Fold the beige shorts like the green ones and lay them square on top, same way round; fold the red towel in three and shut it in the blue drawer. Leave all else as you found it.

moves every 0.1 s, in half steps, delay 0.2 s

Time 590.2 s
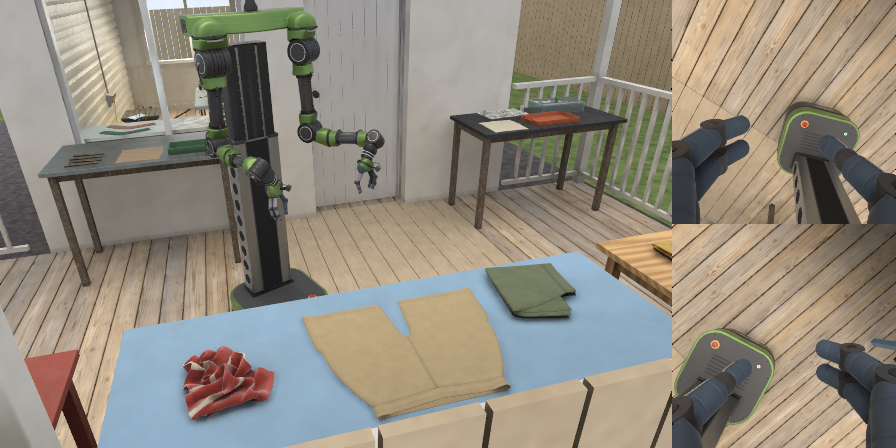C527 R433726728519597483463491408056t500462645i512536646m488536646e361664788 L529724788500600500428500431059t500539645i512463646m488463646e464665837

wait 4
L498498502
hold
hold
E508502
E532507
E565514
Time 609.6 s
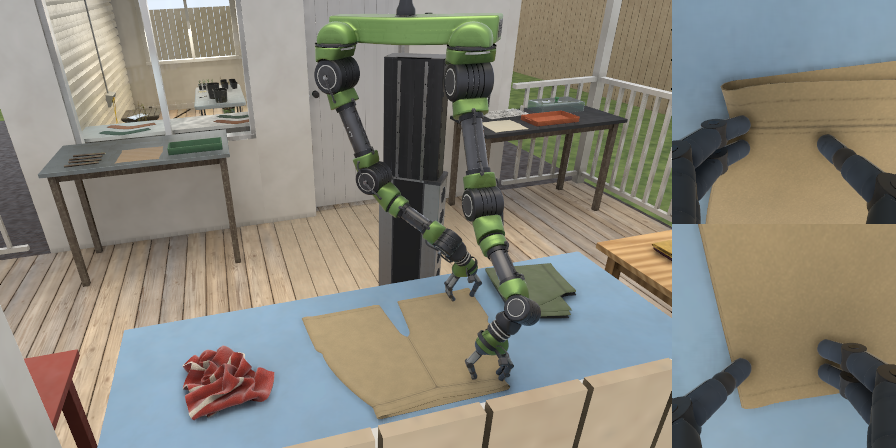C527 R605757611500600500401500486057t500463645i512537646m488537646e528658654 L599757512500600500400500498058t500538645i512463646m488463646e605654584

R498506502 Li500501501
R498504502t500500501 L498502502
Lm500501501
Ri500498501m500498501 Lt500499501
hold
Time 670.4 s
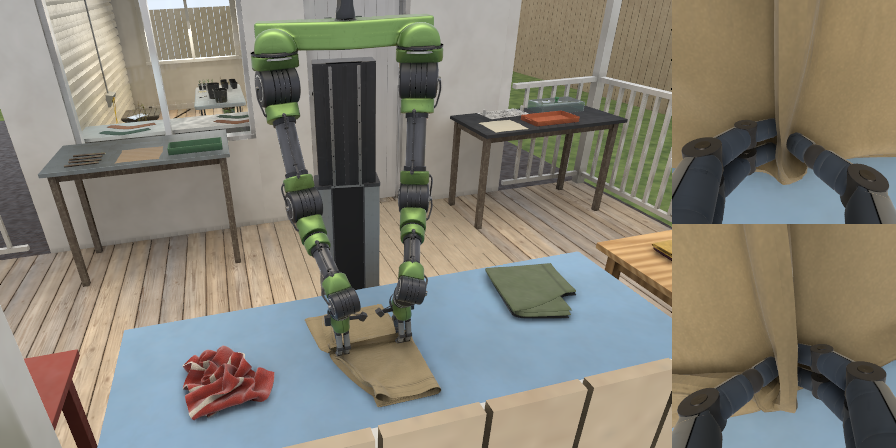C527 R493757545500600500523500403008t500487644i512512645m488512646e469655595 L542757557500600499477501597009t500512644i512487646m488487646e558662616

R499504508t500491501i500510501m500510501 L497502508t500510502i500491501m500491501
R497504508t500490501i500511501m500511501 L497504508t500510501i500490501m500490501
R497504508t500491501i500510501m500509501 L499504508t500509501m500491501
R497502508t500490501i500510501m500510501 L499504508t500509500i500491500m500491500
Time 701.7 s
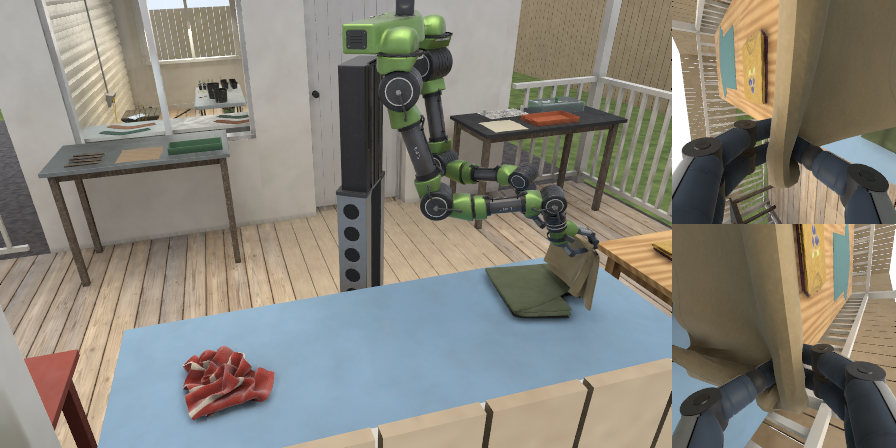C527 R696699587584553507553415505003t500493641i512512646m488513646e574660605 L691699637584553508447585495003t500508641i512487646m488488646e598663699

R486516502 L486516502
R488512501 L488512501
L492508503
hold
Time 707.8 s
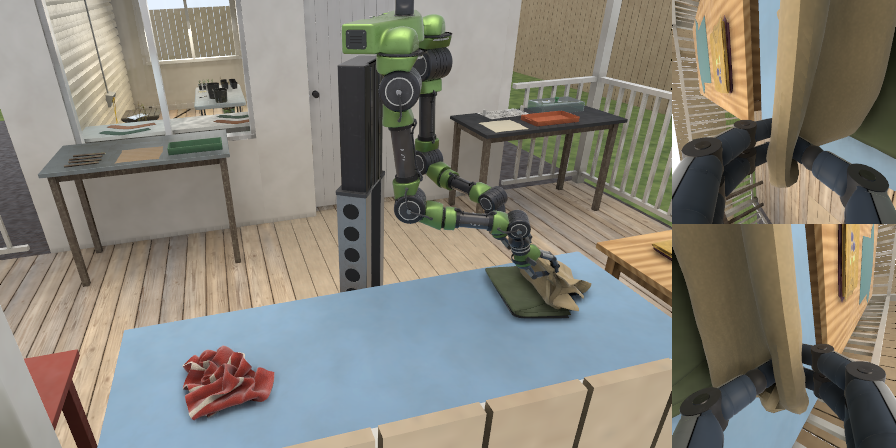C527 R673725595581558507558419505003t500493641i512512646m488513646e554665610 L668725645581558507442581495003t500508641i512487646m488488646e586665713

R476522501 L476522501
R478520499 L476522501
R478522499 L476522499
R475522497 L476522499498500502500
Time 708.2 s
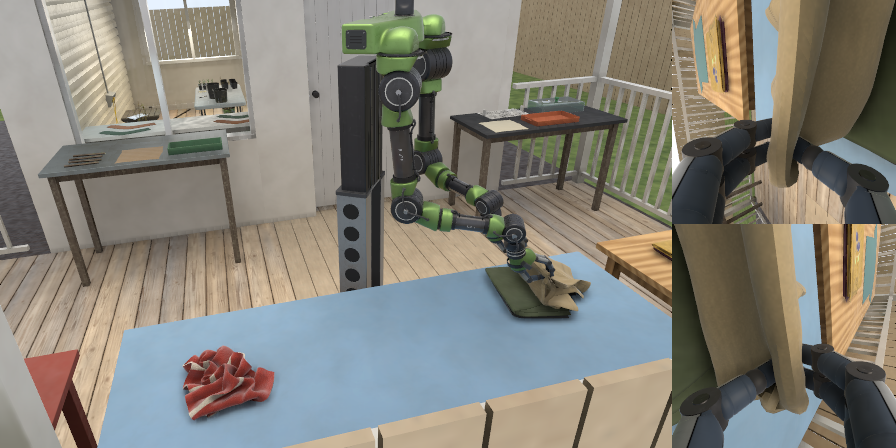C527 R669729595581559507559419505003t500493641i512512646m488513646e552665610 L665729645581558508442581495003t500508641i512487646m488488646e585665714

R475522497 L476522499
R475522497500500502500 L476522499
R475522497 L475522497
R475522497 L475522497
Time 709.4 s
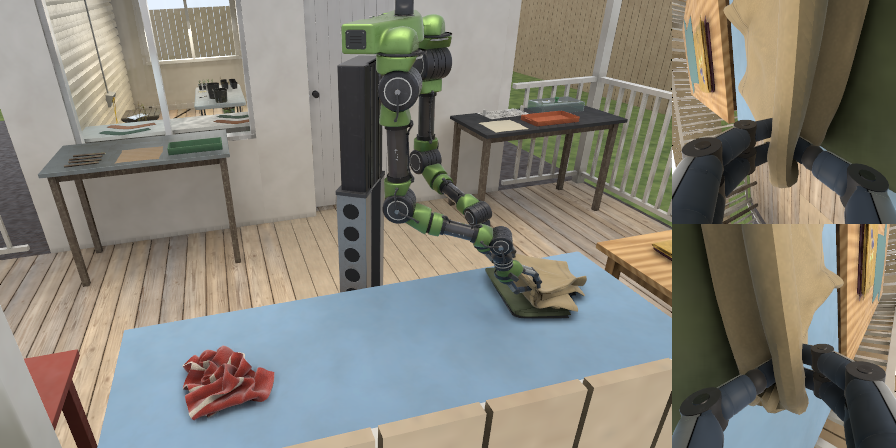C527 R659739593579560507560420505003t500492641i512512646m488513646e546665611 L655739644580560507441580495003t500508641i512487646m488488646e585665715

hold
R496500500
hold
hold
hold
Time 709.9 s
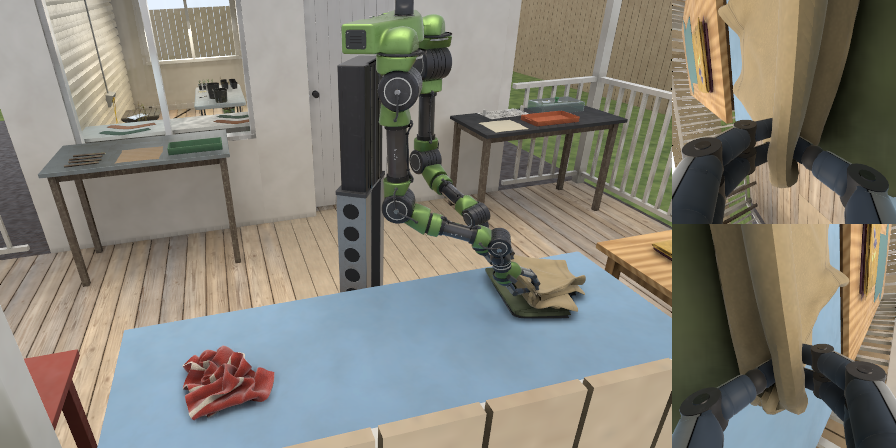C527 R658740593579561507560420505003t500492641i512512646m488513646e545665612 L653740643580560507440580495003t500508641i512487646m488488646e585665715

R496500500 L496500500
R494502501 L494504501
R492506501 L492506501500498500500
R488508499500500498500 L488510499
R486512500 L486512500
R484514498 L482514498
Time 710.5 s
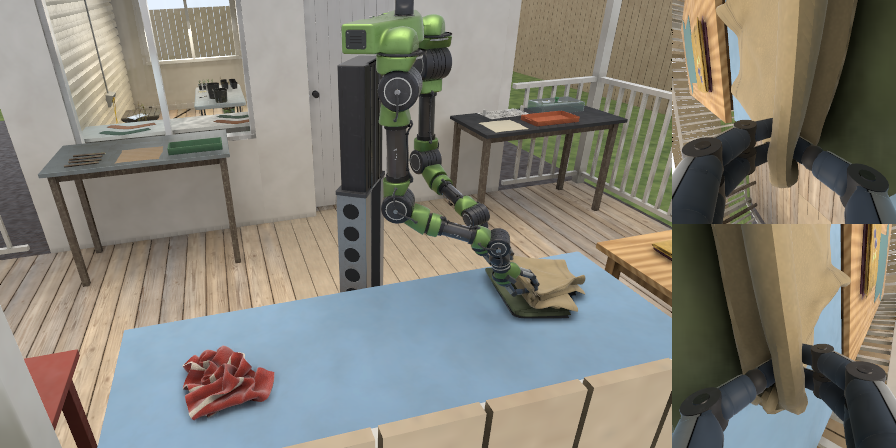C527 R657741593579561507560420505003t500492641i512512646m488513646e545665612 L653741643580560507440580495003t500508641i512487646m488488646e585665715

R482516498500500498500 L480516498
R480516498 L478516499
R480516498502500498500 L480516498500500498500
R480514500 L478514499
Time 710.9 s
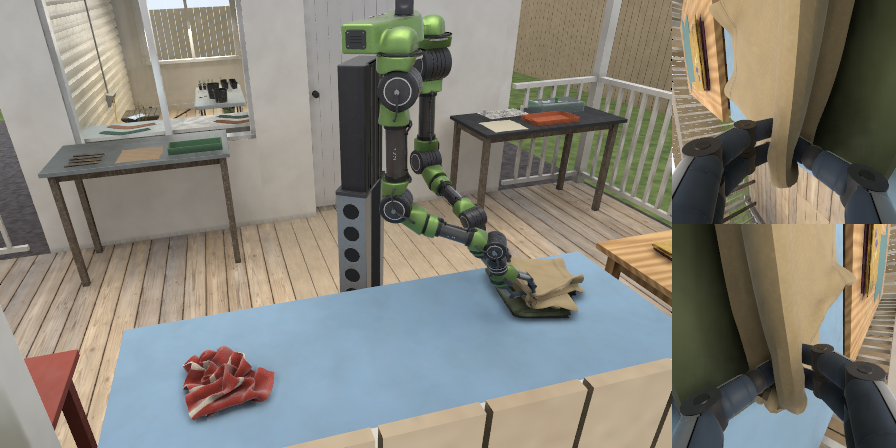C527 R655743593580560507560420505003t500492641i512512646m488513646e543665612 L650743643580560507440580495003t500508641i512487646m488488646e585665714

R478514501500500496500 L478514501
R478514499500500496500 L478514501500500498500
R476514499500500496500 L476514501500500496500
R478512499500500496500 L476514499
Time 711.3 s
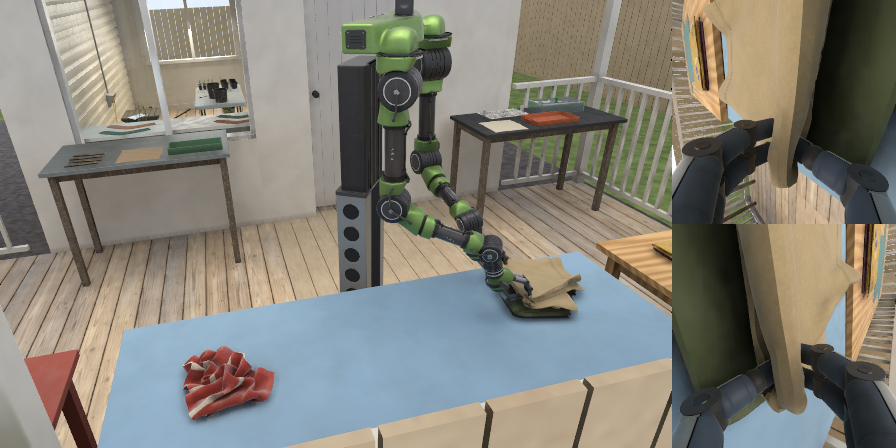C527 R652745592581559507558419505003t500492641i512512646m488513646e541665613 L647745642580559507441581495003t500508641i512487646m488488646e585665714

R478510499500500496500 L478512501500500496500
R480510500500500496500 L480510500
R484508500 L484508500
R486506500t500517491 L488506499500500498500
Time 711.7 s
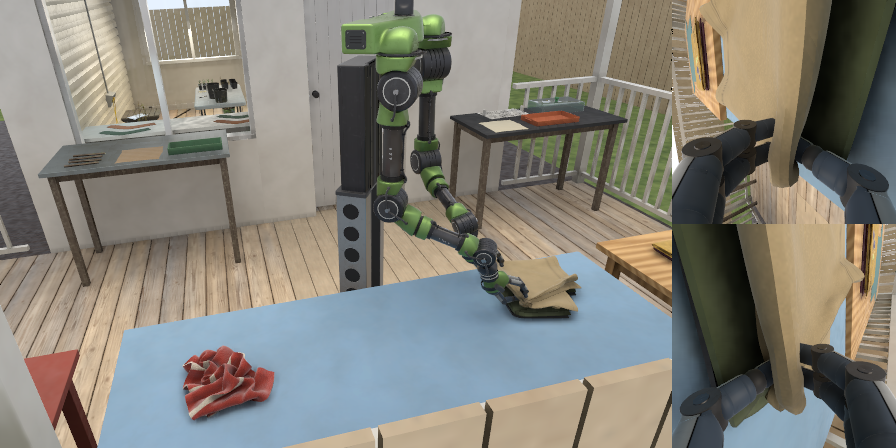C527 R649747592582557507557418505003t500492641i512512646m488513646e539665614 L644747642581558507443582495003t500508641i512487646m488488646e585665714

R490504501500500498500 L492504501
L494502501
hold
hold
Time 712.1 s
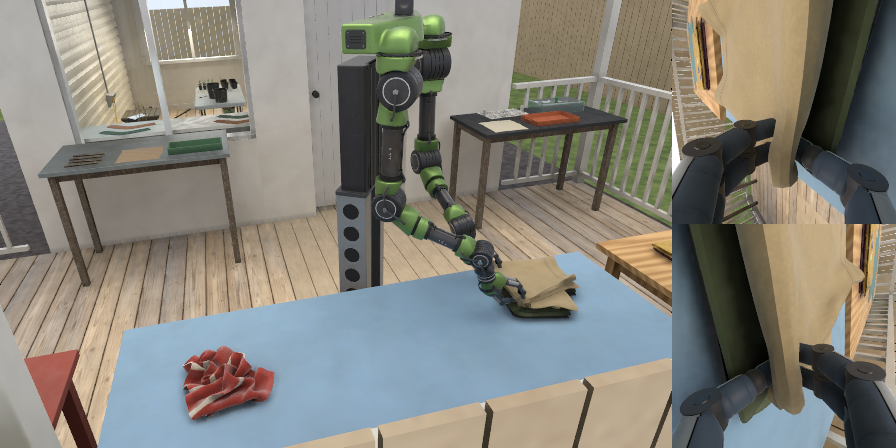C527 R647748592583556507555417505003t500492642i512512646m488513646e537665614 L643749642582557507444582495003t500508641i512487646m488488646e585665714

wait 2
R496500500
Rt500515493i500484493m500484493 L498496502t500486493i500517492m500517492
R494498501500500502500t500512495i500487494m500486494 L498494502t500489496i500514494m500514494
R494496501t500510496i500488495m500488495 L496490502502498498500t500491497i500513495m500512495
R494494501t500505498i500492497m500492497 L496488500t500495498i500509496m500508496
R494490501t500496501i500500499m500499499 L496488500t500504502i500501499m500500499
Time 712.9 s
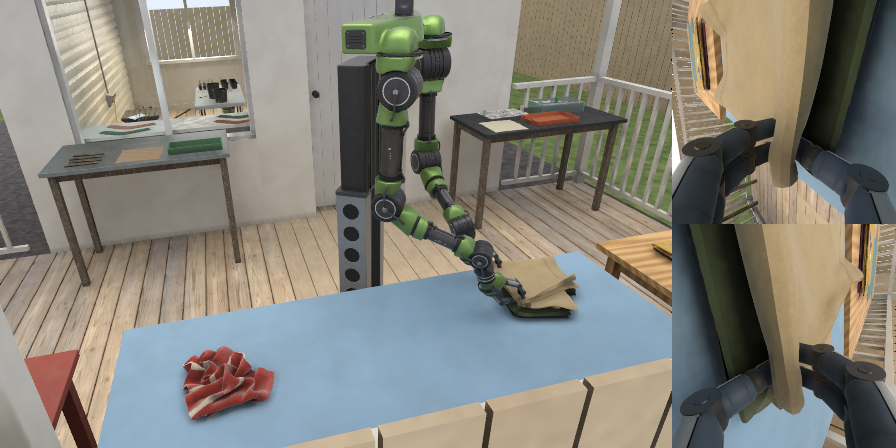C527 R647748592583555507555417505003t500492642i512513646m488513646e537665614 L642749642582557507444583495004t500508641i512487646m488488646e585665714

R494488501t500488503i500507500m500506500 L496486500t500512503i500493500m500493500
R494486501t500489503i500506500 L494486501i500494500
R494486501t500485503i500510501m500511501 L494484501t500514502i500489501m500489501
R496484500t500493501i500505501m500506501 L494484501t500506501i500495501m500495501
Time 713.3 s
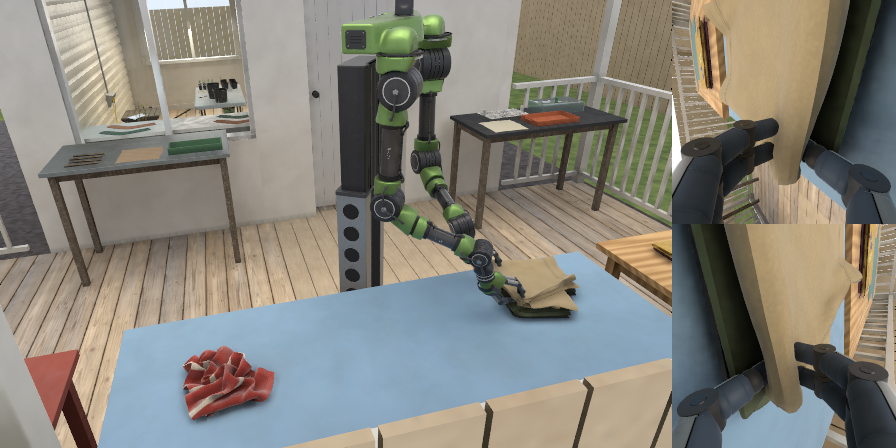C527 R646747592583556507556417505007t500489643i512514646m488514646e536665615 L642747642583556508444583495008t500511643i512487646m488487646e585665714

R496488500t500494500i500506500m500506500 L494488501t500505500i500494500m500494500
R494490501t500498500i500503500 L494492501m500497500
R492494501t500499500m500502500 L492494501
R490496499t500499500i500501500 L490496499t500501500
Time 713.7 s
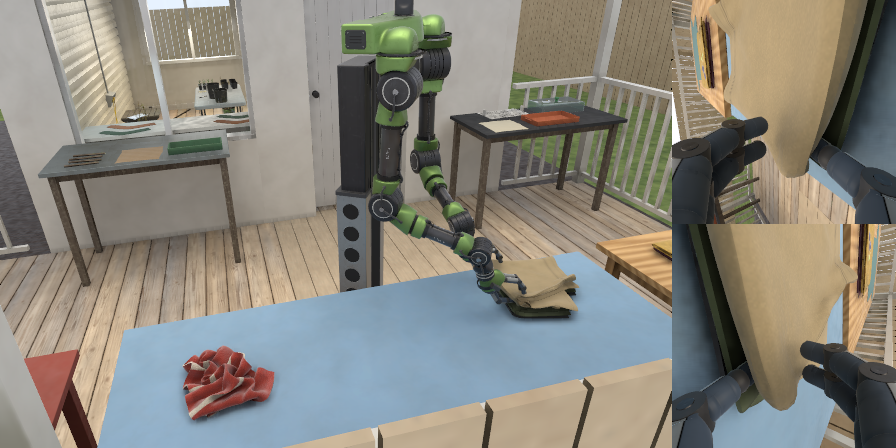C527 R646745592582556507556417505031t500475646i512523647m488524647e535665615 L641745642583556508444583495030t500525646i512477647m488477647e585665715

R488496499i500501500 L488498499i500499500m500499500
R486498500 L486498500
R486498502 L486498502
R486498502 L486498502t500501500
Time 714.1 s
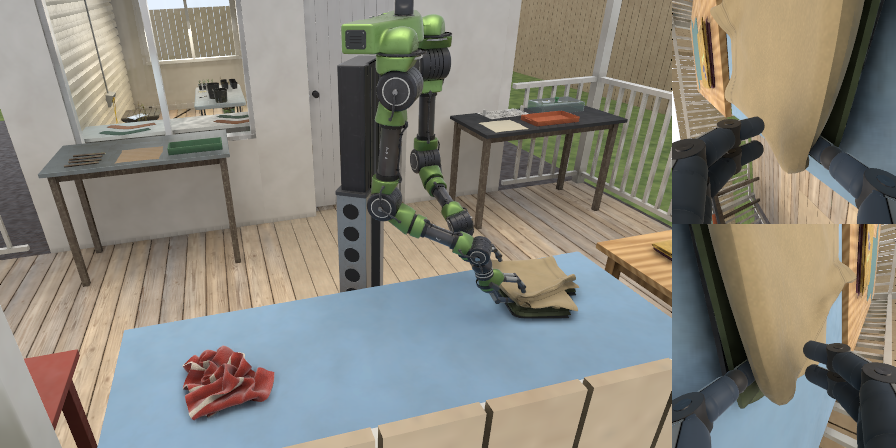C527 R645745592583556507556417505034t500473646i512525647m488525647e534665616 L641744642583556508444583495034t500526645i512475646m488475647e585665715

R488498501 L488498501
R490498499 L490500501
hold
L496500500
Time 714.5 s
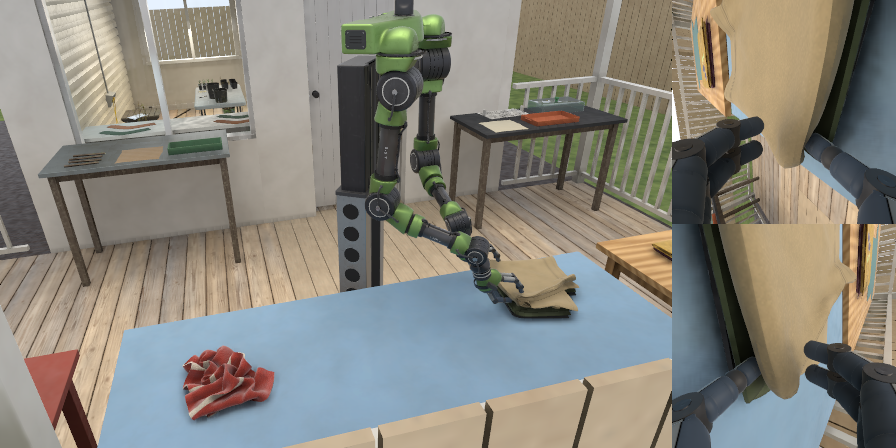C527 R643744592582556507556417505035t500473646i512525647m488526647e532664616 L638744642583556508445583495036t500527645i512474646m488474647e585665716

hold
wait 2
R496500502 L496498500
R492500501 L492498501
R486498502 L486498500498502500500
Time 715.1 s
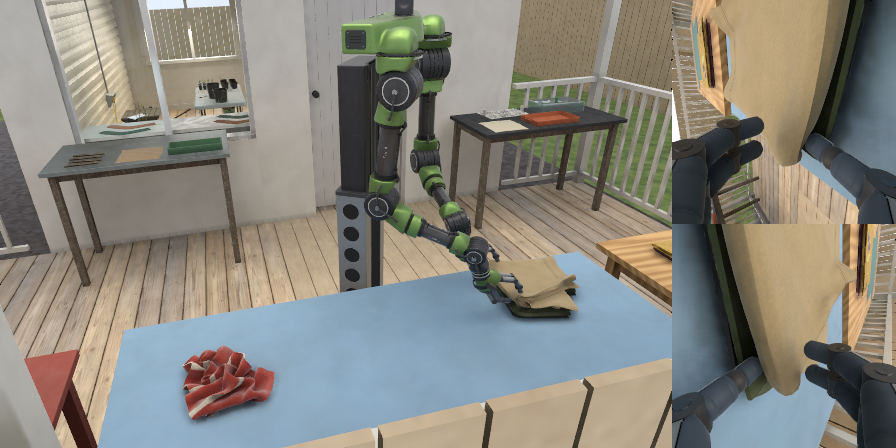C527 R642744591583556507556417505035t500473646i512525647m488526647e532664617 L638744642583556508445583495036t500527645i512474646m488474647e585665716

R482498500 L482500500
R478498501 L476500499
R474498501 L472500499
R472496499500500502500 L470498499500502502500
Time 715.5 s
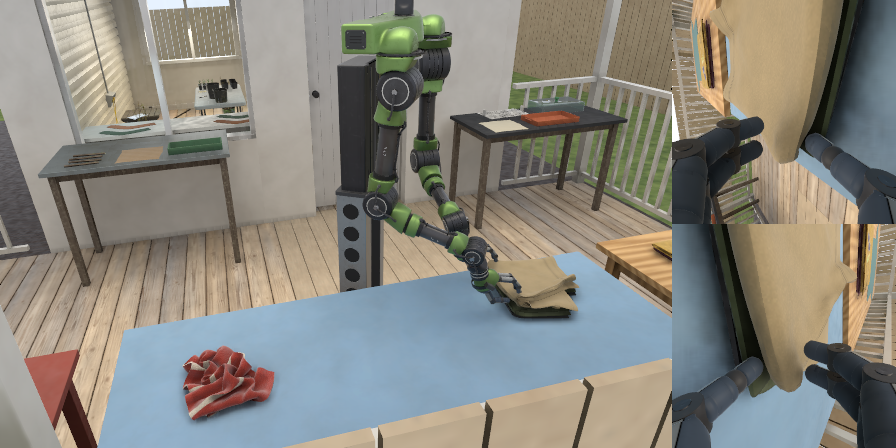C527 R640744591583556507556417505035t500473646i512525647m488526647e531664617 L636744641583556508444583495036t500527645i512474646m488474647e585665716

R472494499500500504500 L470496499498500504500
R472490499499500506500 L472492499499500506500
R472488499499500508500 L471490497499500508500
R474486499499500508500 L474488499499500508500
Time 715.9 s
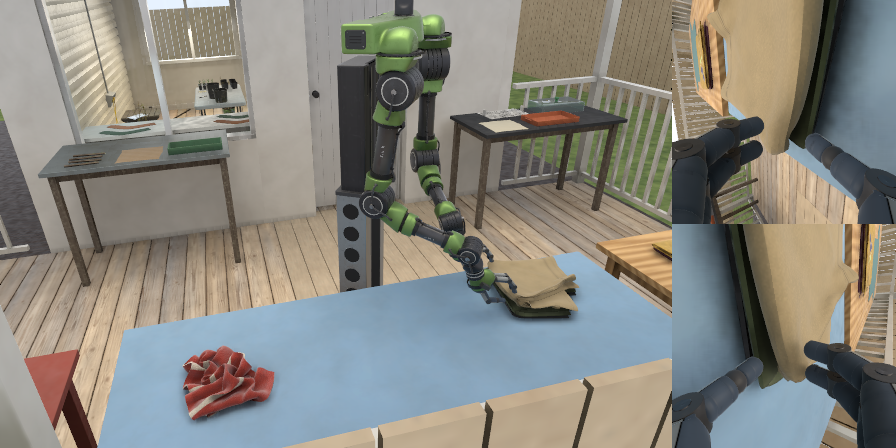C527 R637744591582557507556418505035t500473646i512525647m488526647e528664619 L632744641582556507444583495036t500527645i512474646m488474647e584665717

R478486499499500508500 L478486499499500508500
R482488500 L482486500
R486490500 L488490499500500504500
R490494501500500502500 L492494501
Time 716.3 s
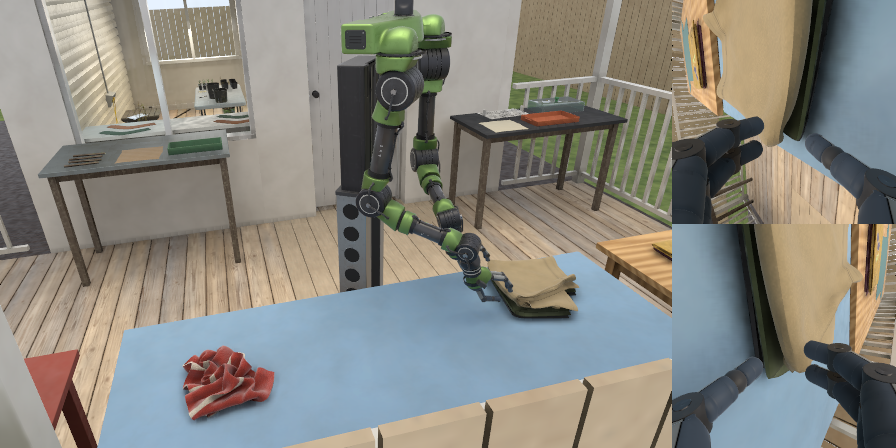C527 R633742591579560507560420505035t500473646i512525647m488526647e526663620 L628742641580560507440580495036t500527645i512474646m488474647e584665718

L496496500500500502500
hold
hold
hold
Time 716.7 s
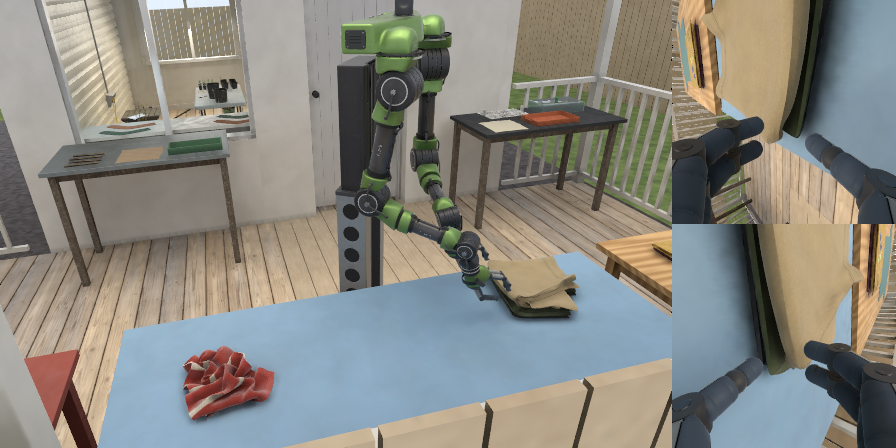C527 R631741591579561507561421505035t500473646i512525647m488526647e524663621 L627741641579561507439579495036t500527645i512474646m488474647e584665719

R502494500498500502500 L500496502500500502500t500499500
R504490500499500506500t500501500 L502492502498500504500m500501500
R508484501499500510500t500505499i500497500m500497500 L506484501499500510500t500496499i500503499m500503499
R510480501500498514500t500503500 L510480501497500512500t500497500i500503500m500503500
R514474502498498516500t500505499i500496499m500496499 L514474500498500516500t500496499m500503499
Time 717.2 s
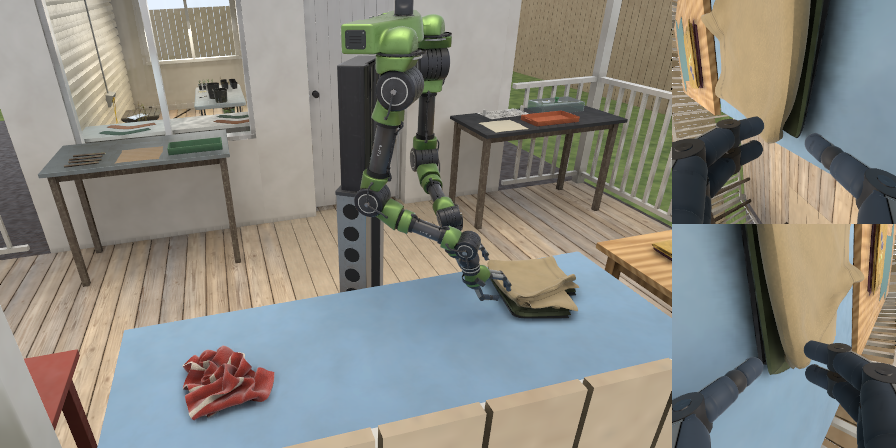C527 R631741591578562507562422505035t500473646i512525647m488526647e525663620 L627741641578562507438578495035t500527645i512474646m488474647e584665719

R518472500498500520500t500501500i500498500m500498500 L516474502498500520500t500498500m500502500
R520474500497500523500t500503499i500497499m500497499 L518474502499500522500t500497500i500502500m500502500
R522476499497500523500t500501500i500498500m500498500 L520478502499500522500t500493498i500506499m500506499
R522484501497500523500t500503500 L522484501499500522500t500499500i500501500m500501500
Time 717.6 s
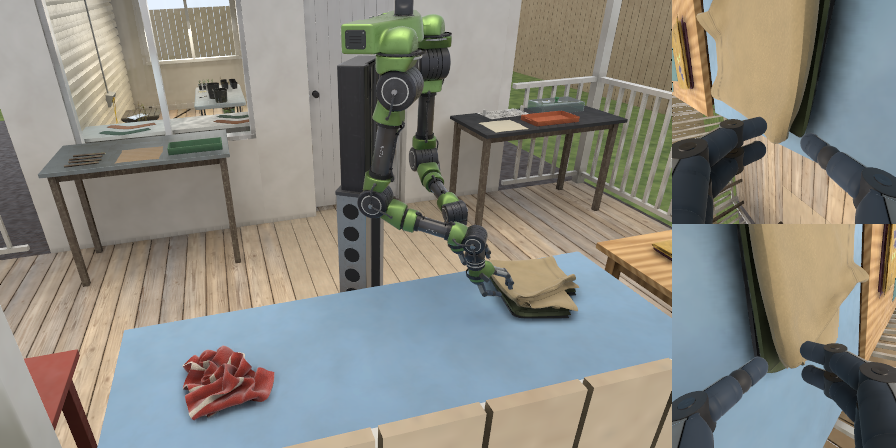C527 R633738591573568507568427506027t500478645i512522646m488522646e527663618 L629738641573568506432573494028t500523645i512477646m488478646e584665720

R524490501499500522500t500501501i500498501m500498501 L524490501499500522500t500495499i500505499m500505499
R524494501499500524500t500504499i500497500m500497500 L526494501499500524500t500501501i500501500m500500501
R529496503499500524500t500501500i500498500m500498500 L529498503499500524500t500496499i500504499m500503499
R529498503497500525500t500503499i500498499m500498499 L529500503497500525500t500501501i500500501m500499501
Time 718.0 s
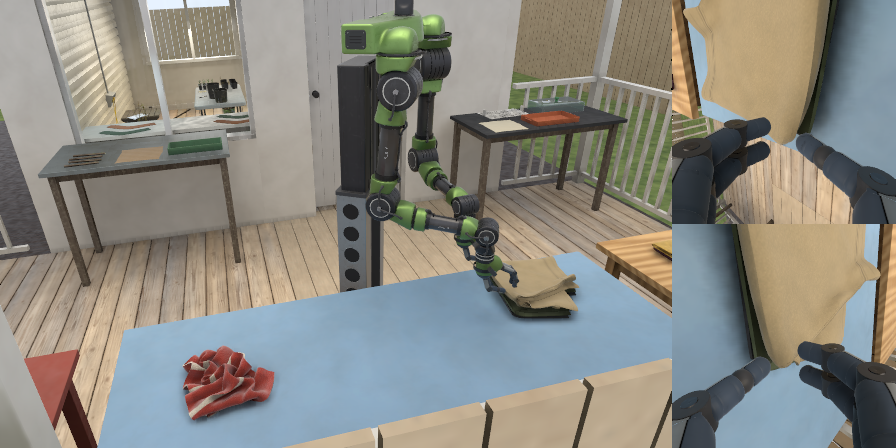C527 R636735590564577506576436507023t500480645i512520646m488520646e534665615 L632735641564577505424564493021t500519644i512481646m488481646e583665720

R530500503497500525500t500501501i500498500m500498500 L530500503497500523500t500496499i500503499m500503499
R529500503497500525500t500502499i500498499m500497499 L528500501497500523500t500501501i500499501m500500501
R529502503499500522500t500501501i500498501m500498501 L526502501499500522500t500496499i500504499m500504499
R525504503499500522500t500503499i500498500m500498500 L524504501499500522500t500501501i500500501m500500501
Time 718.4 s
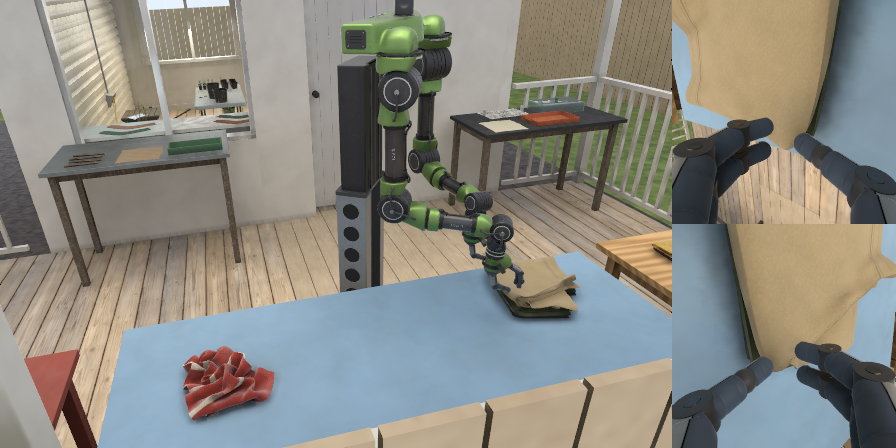C527 R641735591554584505584446508018t500482645i512517646m488518646e543665612 L636735641553584504416554493017t500517644i512483646m488482646e584665716

R521506504499500522500t500500501i500499501m500499501 L520506502499498522500t500495499i500504499m500504499
R516514502498500520500t500503499i500498499m500498499 L517514504498498520500t500501501i500499501m500500501
R512520501498500518500t500499501i500501500m500501500 L512520503498500516500t500496499i500504499m500504499
R506522501498500514500i500500501m500501500 L508524503497500512500t500501500i500500501m500501500
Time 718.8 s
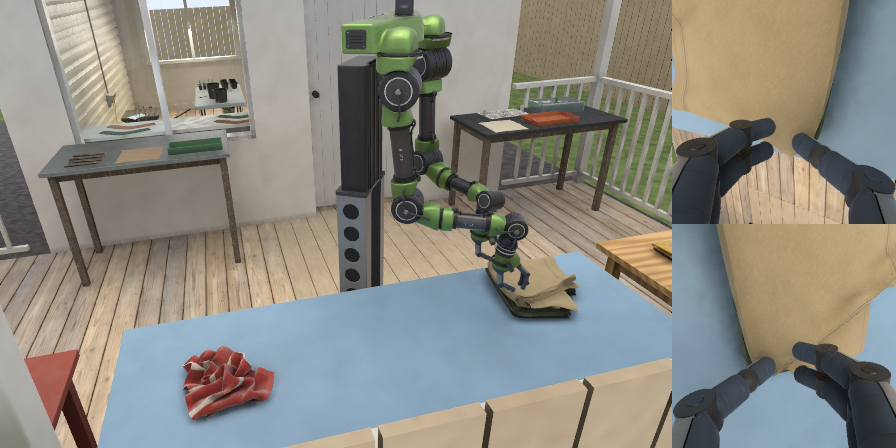C527 R644736591544589504589455508014t500484645i512516646m488516646e553665610 L640736641544590504411544492014t500516644i512484646m488484646e586665712

R504520502499500510500i500500501m500501501 L504522502499500510500t500502501m500499500
R500514502 Lm500498501
L500508500i500499500
hold
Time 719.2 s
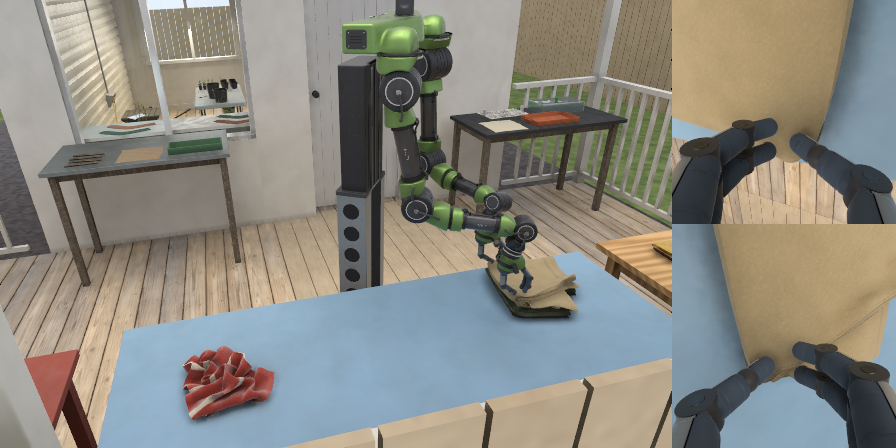C527 R646739591536593503593464508015t500484645i512516647m488516646e560664608 L642739641536593503407536492010t500514644i512486646m488487646e588665710

hold
hold
hold
R498502500 L498502502
R498506500 L498506502
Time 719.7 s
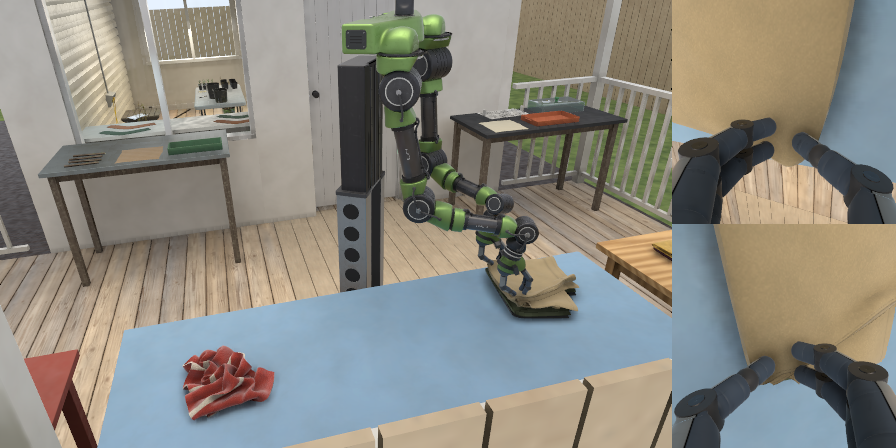C527 R646741591534594503594466508015t500484646i512515647m488516647e561664608 L642741641534594503406534492014t500516645i512485646m488485647e589665709

R498510500 L498510502
R500512502 L498512500
R498512502 L498512500
R498512502 L498512500
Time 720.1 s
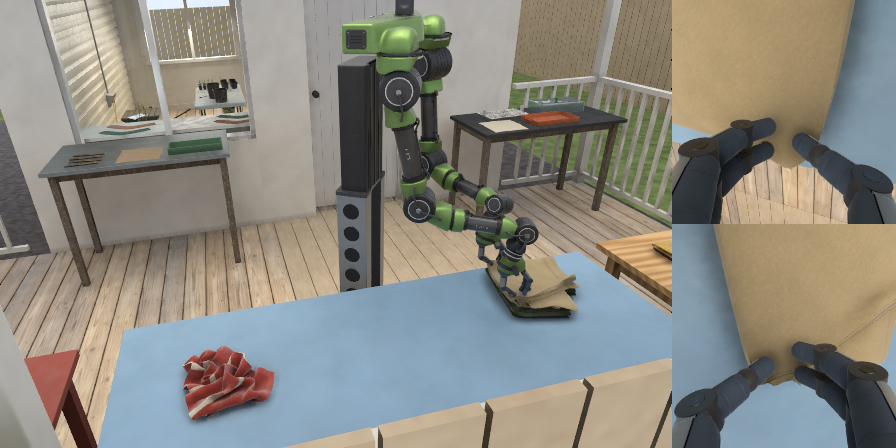C527 R646742591534594503594466508015t500484646i512515647m488516647e561664608 L642742641534594503406534491014t500516645i512485646m488485647e589665709

R498512500 L498512500
R498512500 L498512500
R498512500 L498512502
R498512500 L498512502
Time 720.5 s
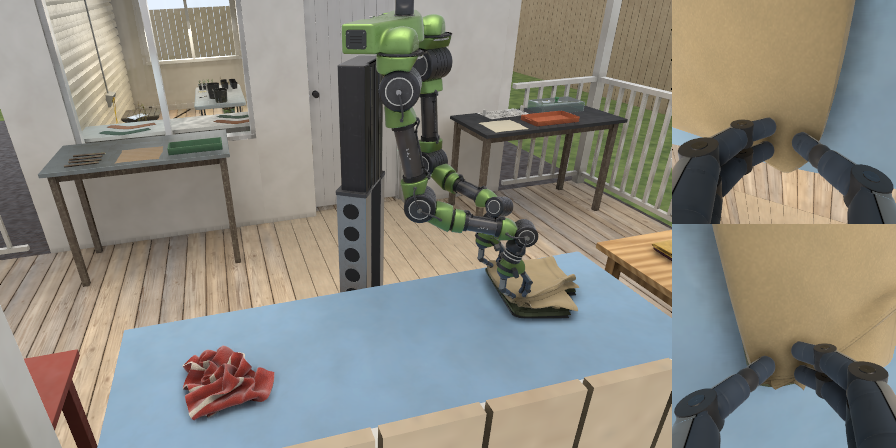C527 R646744591534594503594466508015t500484646i512515647m488516647e562664608 L642744641534594503406534492014t500516645i512485646m488485647e589665708

R498512502 L498512502
R498512502 L498512500t500501500
R498512502 L500512500
R498512500 L500512500
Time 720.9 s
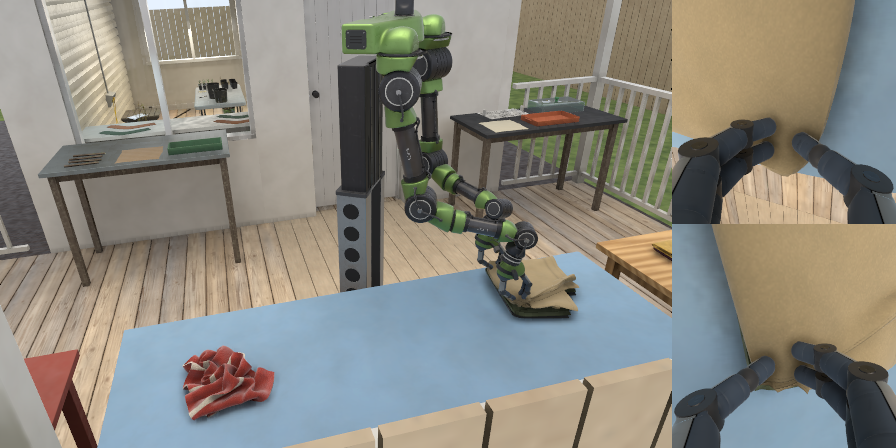C527 R646746591534594503594466508015t500484646i512515647m488516647e562663608 L642746641534594503406534492014t500516645i512485646m488485647e589665708

R500514500 L500512500
R498514500m500499500 L498512502t500501501
R498498500 L498498500
Rm500499500 Lt500502501
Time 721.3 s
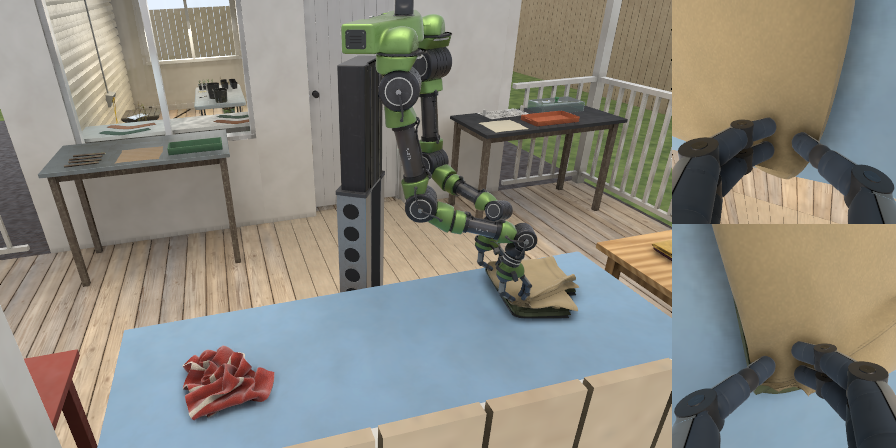C527 R646747591534594503593465508014t500484646i512515647m488516647e563663608 L642747641534594503406534492014t500516645i512485646m488485647e590665708

Ri500500499
hold
Lt500502501
L498500502t500502501
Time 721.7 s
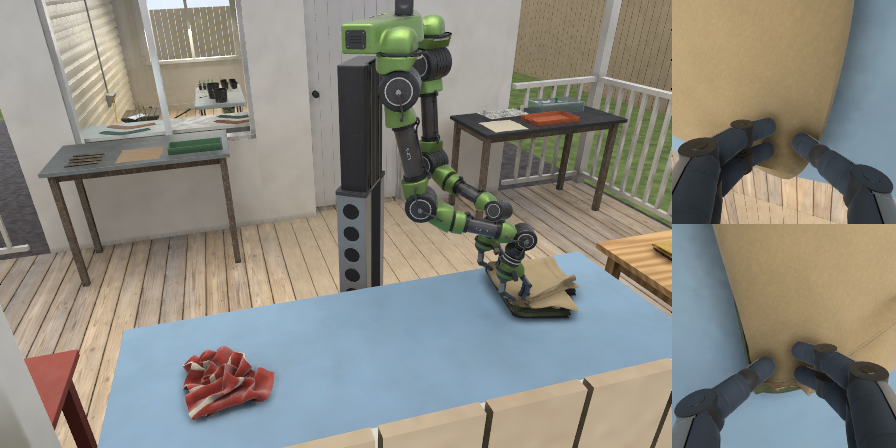C527 R646747591534594503594466508014t500484646i512515646m488516647e563663608 L642747641534594503406534492014t500516645i512485646m488485647e590665707

L498498502
R498492500m500499499 L498492502
R498482500i500501500 L498480502500500498500t500502500
R498464500500500498500t500499500i500501501 L498464502500500496500
R498452500500500496500t500498500i500502501m500502500 L498452500499500494500t500503500i500498500m500498500
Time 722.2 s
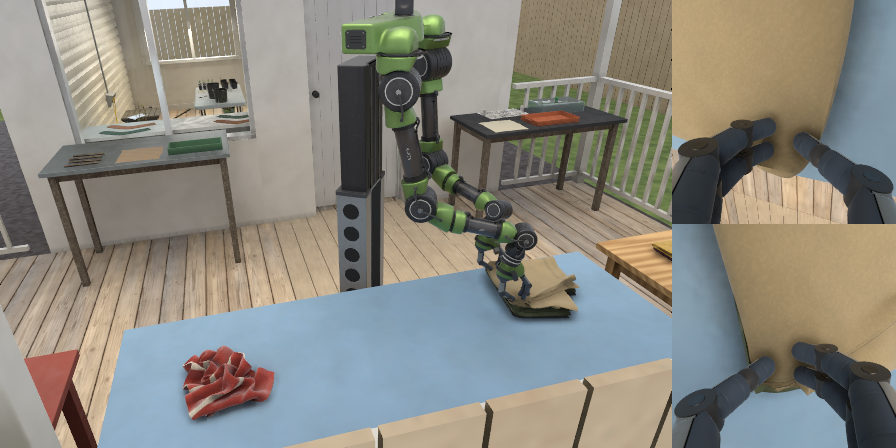C527 R646746591534594503594466508014t500484646i512515646m488515646e563663608 L642747641534594503406534492015t500517646i512485646m488485647e590665708

R496448500499502494500 L498448502499502494500t500501500
R496450500499506492500t500497500i500502500m500504501 L498452504499504494500t500502500i500497500m500497500
R494456501499510492500t500498500i500502500 L499456508501506494500
R490464499499514494500t500497500i500503500m500503501 L502462514501506494500t500502500i500497500m500497500
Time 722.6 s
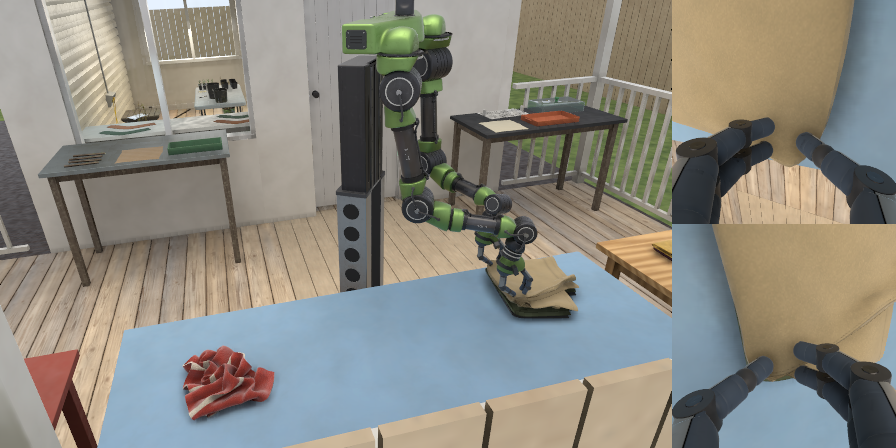C527 R646740591536593503593464508018t500482646i512517647m488516646e560664608 L642740641536593503407537492019t500519646i512483646m488483647e588665710

R486468498499516494500i500503500m500503500 L505466524501506494500m500497500
R481470494499518494500t500498500i500503500m500503500 L506470532499508494500t500502500i500497500m500497500
R475472493499518494500t500498500i500503500m500503500 L507472541499508494500t500502500i500497500m500497500
R469474491499518494500t500497500m500503500 L508474549499508494500t500503500
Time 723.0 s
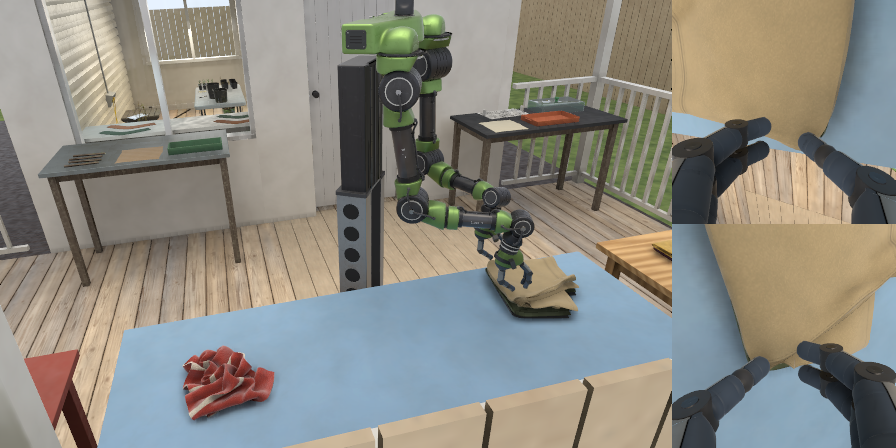C527 R645734590539592500592461502024t500479646i512520647m488520647e556664609 L642734643539592502408539495024t500521646i512480646m488480647e586665712

R463476490499518494500t500497500i500503500m500503500 L511476557501508494500t500503500i500497500m500497500
R458478489499518494500 L513476565501508494500
R454480485499518494500t500497500i500503500m500503500 L514478573501508494500t500503500i500497500m500497500
R450480484500518496500 L517480581499508494500
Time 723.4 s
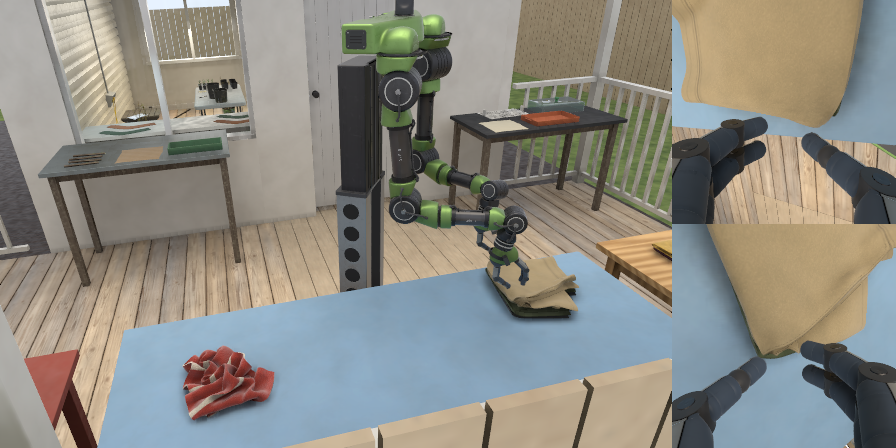C527 R640730589542591496590458493030t500476646i512523647m488523647e550665610 L644730651542591500409542499031t500524646i512477647m488477647e583665717

R446482482500518496500t500497500i500503500m500503500 L518482587499508494500t500503500i500496500m500497500
R441484481499518494500 L521484594499508494500i500497500
R437486477499518494500t500497500i500504500m500504500 L522486602501506494500t500503500i500496500m500496500
R431488478499518494500i500502500m500502500 L522488608501506494500i500498500
